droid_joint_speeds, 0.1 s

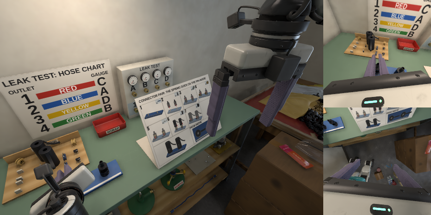R joints 109 55 -72 112 -66 115 -115, 364 -248 339, 0 0 -100, 0 -100 0, 128. L joints 39 36 -70 124 -13 -106 101, 505 219 113, 79 38 -48, 53 -82 22, 12. Torso joints 390. Base. Camera 156 -21 557, 80 -19 -56, -23 -97 0

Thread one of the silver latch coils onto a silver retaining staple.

[-0.01, 0.00, 0.00, 0.01, -0.01, -0.01, 0.00, 0.00, 0.06, 0.08, 0.36, -0.01, 0.57, -0.01, 0.41, 0.91, 0.005, 0.000, 0.000, 0.00]
